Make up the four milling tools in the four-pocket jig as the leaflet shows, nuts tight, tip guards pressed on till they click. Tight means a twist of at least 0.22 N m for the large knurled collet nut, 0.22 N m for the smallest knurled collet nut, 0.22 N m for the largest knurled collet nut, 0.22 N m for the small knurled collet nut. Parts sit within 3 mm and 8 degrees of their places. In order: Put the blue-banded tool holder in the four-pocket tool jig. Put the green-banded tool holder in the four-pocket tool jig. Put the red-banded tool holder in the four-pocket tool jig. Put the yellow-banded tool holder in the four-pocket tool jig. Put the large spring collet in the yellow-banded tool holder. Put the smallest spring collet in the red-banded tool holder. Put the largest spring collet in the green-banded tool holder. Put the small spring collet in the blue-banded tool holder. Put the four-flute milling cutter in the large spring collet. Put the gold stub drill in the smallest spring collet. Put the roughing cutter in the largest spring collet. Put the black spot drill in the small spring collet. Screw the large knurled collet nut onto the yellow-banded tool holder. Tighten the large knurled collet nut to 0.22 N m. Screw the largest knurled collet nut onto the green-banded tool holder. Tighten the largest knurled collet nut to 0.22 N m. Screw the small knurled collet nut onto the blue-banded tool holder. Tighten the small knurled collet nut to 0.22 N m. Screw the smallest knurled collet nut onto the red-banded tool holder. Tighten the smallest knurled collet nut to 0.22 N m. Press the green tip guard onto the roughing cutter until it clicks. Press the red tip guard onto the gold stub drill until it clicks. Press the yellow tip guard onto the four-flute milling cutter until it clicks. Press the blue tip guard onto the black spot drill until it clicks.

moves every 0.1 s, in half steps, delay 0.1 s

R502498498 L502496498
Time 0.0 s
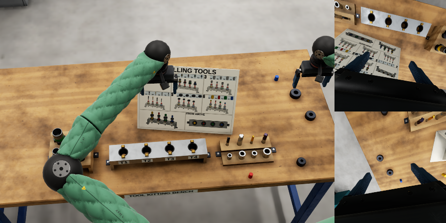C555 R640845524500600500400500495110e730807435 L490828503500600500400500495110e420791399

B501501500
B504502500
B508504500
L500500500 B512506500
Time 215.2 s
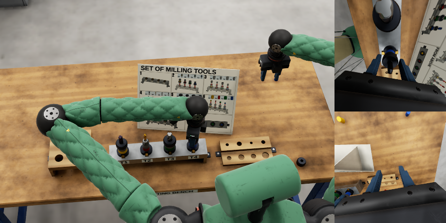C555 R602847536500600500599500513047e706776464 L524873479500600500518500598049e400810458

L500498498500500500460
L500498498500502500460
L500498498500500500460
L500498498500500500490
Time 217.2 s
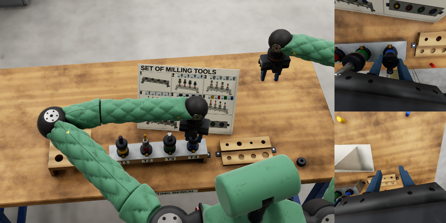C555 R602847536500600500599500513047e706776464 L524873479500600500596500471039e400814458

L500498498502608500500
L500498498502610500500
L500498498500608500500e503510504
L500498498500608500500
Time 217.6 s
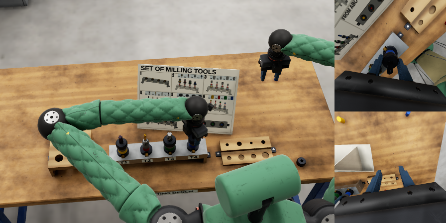C555 R602847536500600500599500513047e706776464 L524873479500600500543500410039e400817459

L500498498500608500500
L500498498500610500500e503512504
L500498498502608500500
L500498498502610500500e505512503
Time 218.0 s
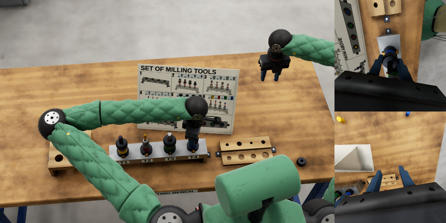C555 R602847536500600500599500513047e706776464 L524873479500600500462500407039e400818459

L500498498500608500500
L500498498500608500500e503514504
L500498498500610500500
L500498498500610500500e500510502
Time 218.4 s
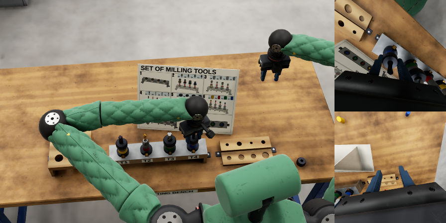C555 R602847536500600500599500513047e706776464 L524873479500600500406500465039e400820459

L500498498500610500500
L500498498500608500500e500510502
L500498498500608500500
L500498498500610500500
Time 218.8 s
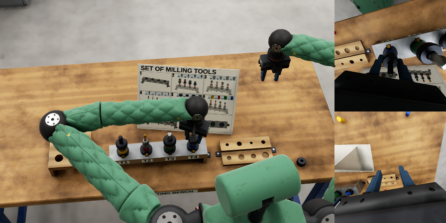C555 R602847536500600500599500513047e706776464 L524873479500600500411500545039e400821459

L500498498500610500500e500512502
L500498498500600500510
L500498498500562500500
L500498498500520500500
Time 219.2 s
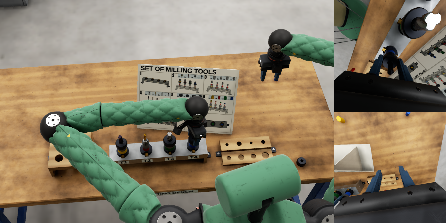C555 R602847536500600500599500513047e706776464 L524873479500600500467500595048e400823460

hold
L502498498500492500500
L502498498500454500500e500498502
L500498498500414500500
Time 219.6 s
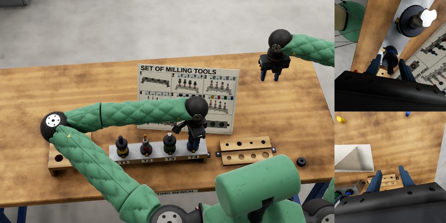C555 R602847536500600500599500513047e706776464 L524873479500600500464500593049e400823460

L500496498500396500500e500494500
L500496498500390500500
L500496498502392500500
L500498498500392500500e502498502
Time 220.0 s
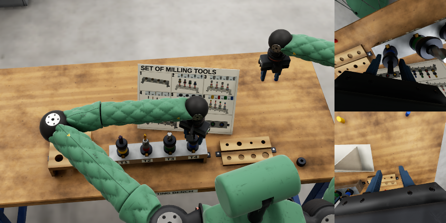C555 R602847536500600500599500513047e706776464 L524873479500600500408500540049e400821459

L500498498500392500500
L500498498500394500500e500494500
L499498496500390498500
L500496498502390500500
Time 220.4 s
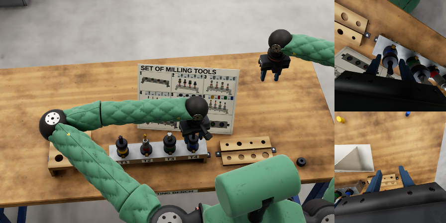C555 R602847536500600500599500513047e706776464 L524873479500600500409500459049e400820459

L502496498500392500500e503498504
L502498498500392500500
L500498498500392500500e500494500
L500498498500390500500
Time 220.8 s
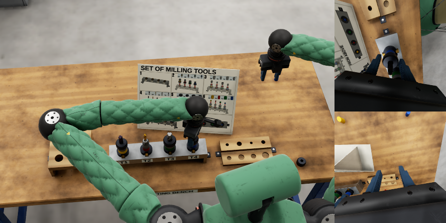C555 R602847536500600500599500513047e706775464 L524873479500600500468500405049e400818459

L500496498500390500500
L500496498502392500500e502496502
L500498498502394500500
L500498498500392500500e502494502
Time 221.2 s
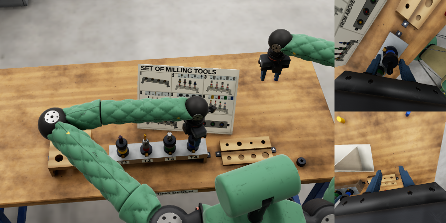C555 R602847536500600500599500513047e706776464 L524873479500600500550500413049e400817459

L500498498500392500500
L502496498500392500500e500496502
L502498498500392498500
L500498498500392500500e498496500
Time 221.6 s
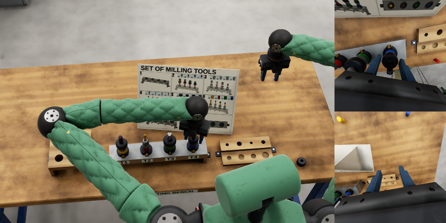C555 R602847536500600500599500513047e706776464 L524873479500600500598500478049e400815459

L498498498500392500500
L500496498500392500500e504490501
L501498496500392500500
L502498498500392500500
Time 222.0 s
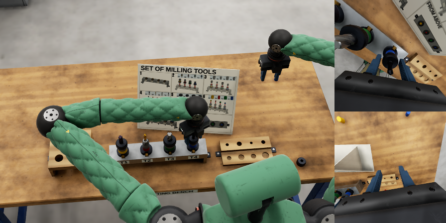C555 R602847536500600500599500513047e706776464 L524873479500600500582500558049e400812458

L500498498500392500500e502496502
L500496498500400500500
L500496498500440500500
L500498498500480500500
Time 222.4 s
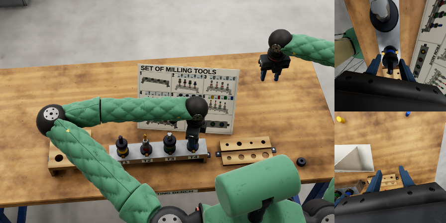C555 R602847536500600500599500513047e706776464 L524873479500600500520500598049e400810458

L500498498500496500500
L500498498500500500460
L500498498500500500460
L500498498500500500460
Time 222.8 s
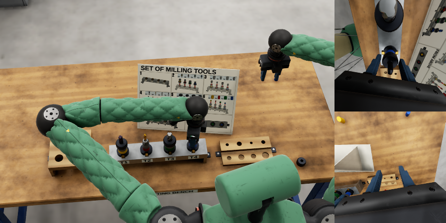C555 R602847536500600500599500513047e706776464 L524873479500600500516500599049e400811458

L500498498500500500460
L500498498500500500490
L500498498500500500490
L500498498500500500490
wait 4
L500498498500546500500
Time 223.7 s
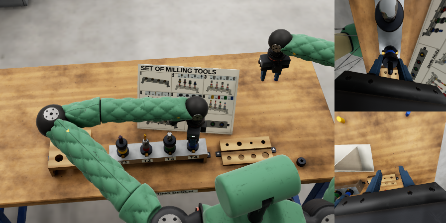C555 R602847536500600500599500513047e706776464 L524873479500600500516500599039e400811458

L500498498500594500500e503508504
L500498498500610500500
L500498498500610500500
L500498498500608500500e501514504
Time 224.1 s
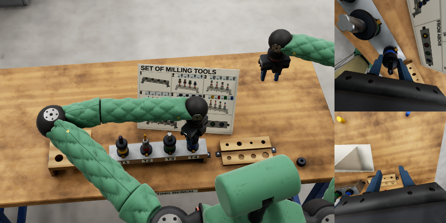C555 R602847536500600500599500513047e706776464 L524873478500600500573500568039e400812458

L500498498500608500500
L500498498502610500500
L500498498502608500500e500512502
L500498498500610500500
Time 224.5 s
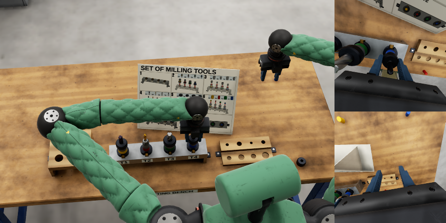C555 R602847536500600500599500513047e706776464 L524873478500600500600500492039e400814458

L500498498500610500500
L500498498500610500500e503510504
L500498498502606500500
L500498498502610500500
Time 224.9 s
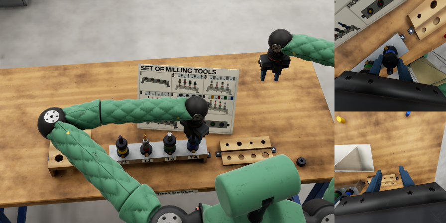C555 R602847536500600500599500513047e706776464 L524873479500600500561500421039e400816459

L500498498500610500500e503510504
L500498498500608500500
L502498498502608500500
L500498498500608500500e503512504
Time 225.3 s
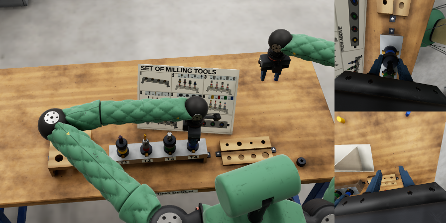C555 R602847536500600500599500513047e706776464 L524873479500600500483500401039e400817459

L500498498500610500500
L500498498502610500500
L500498498500608500500e503514504
L500498498500610500500
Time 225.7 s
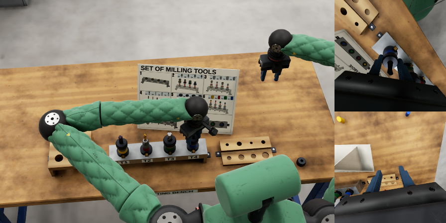C555 R602847536500600500599500513047e706776464 L524873479500600500416500446039e400820459

L500498498500610500500e500506502
L500498498500610500500
L500498498500608500500
L500498498500610500500e500510502
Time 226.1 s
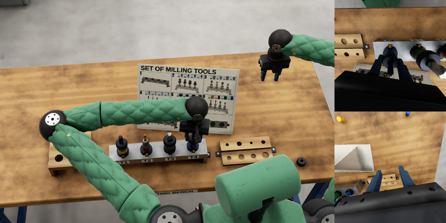C555 R602847536500600500599500513047e706776464 L524874479500600500403500526039e400821459

L500498498500610500500
L500498498500610500500
L500498498500602500510e500510502
L500498498500564500500
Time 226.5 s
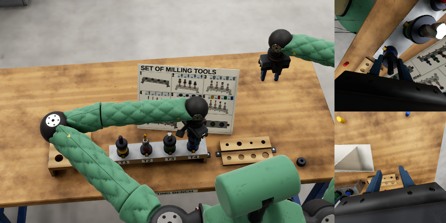C555 R602847536500600500599500513047e706776464 L524874479500600500454500589039e400823459

hold
hold
L500498498500494500500
L500498498500460500500
